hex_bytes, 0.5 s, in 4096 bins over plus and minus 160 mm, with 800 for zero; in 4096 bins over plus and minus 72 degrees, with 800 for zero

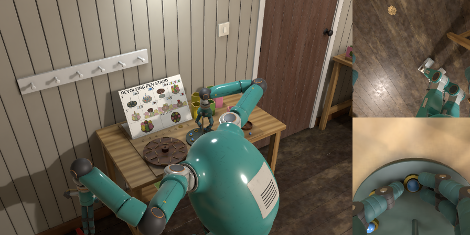R 133 1171 1664, 0 100 0, 96 0 -26, 18, tips 0 -18 146, 12 16 146, -12 18 147. L -350 989 852, 0 100 0, -3 0 100, 126, tips 0 75 145, 12 -74 147, -12 -74 147. Base. Camera 1998, -2 55 84, 100 3 0

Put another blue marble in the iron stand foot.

8967FC60480080181DDC380080080080081080C8007FC80E800800800800800800000800800800800800800800800800800800800
